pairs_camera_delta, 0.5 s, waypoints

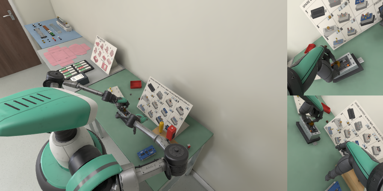R -38 206 1082, 1 71 70, 37 -66 66, 96, tips 15 -12 123, 21 106 124, 4 106 125, -13 107 122, -28 104 102. L -151 110 1244, 6 75 66, -75 47 -46, 3, tips 18 -33 107, 18 -58 108, 6 -45 62, -10 -42 56, -22 -42 51. Base. Camera 1036, -1 -72 -70

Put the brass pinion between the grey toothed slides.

R: position x=+1 y=+0 z=-1 rotation rx=-0.1 ry=+0.1 rz=+0.2 thumb thumb_x=+0 thumb_y=+0 thumb_z=+0 index index_x=+0 index_y=+0 index_z=+0 ring ring_x=+0 ring_y=+0 ring_z=+0 | L: position x=+0 y=+3 z=+3 rotation rx=-0.2 ry=+0.1 rz=-0.1 grip=-2 thumb thumb_x=+0 thumb_y=-5 thumb_z=-3 index index_x=+1 index_y=+6 index_z=-3 middle middle_x=+0 middle_y=+1 middle_z=+1 ring ring_x=+0 ring_y=+1 ring_z=+1 little little_x=+1 little_y=+1 little_z=+1 | base forward=+0 left=+0 turn_left=+0.1
